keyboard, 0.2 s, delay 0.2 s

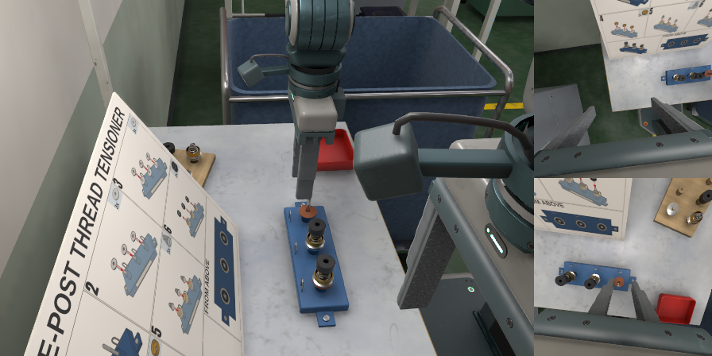R 67 461 524, 0 100 0, -7 0 100, 40. L 137 309 142, 0 100 0, -11 0 99, 128. Base. Camera 555, 2 66 75, 100 -2 0

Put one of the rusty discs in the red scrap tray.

R> a1 f12
